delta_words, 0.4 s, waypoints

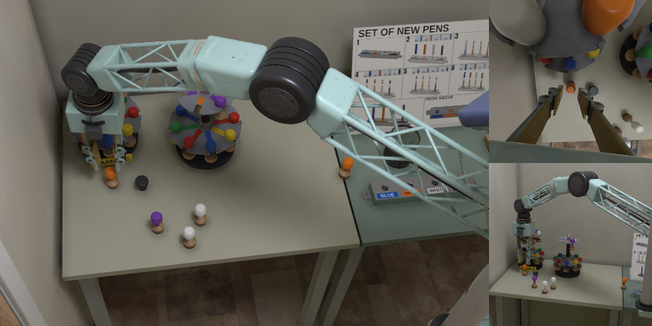R -285 1403 961, 0 100 0, 100 0 -2, 41. Camera 2296, 4 82 57, 100 -5 0

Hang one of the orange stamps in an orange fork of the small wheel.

R right 1 down 34 away 1 open 1
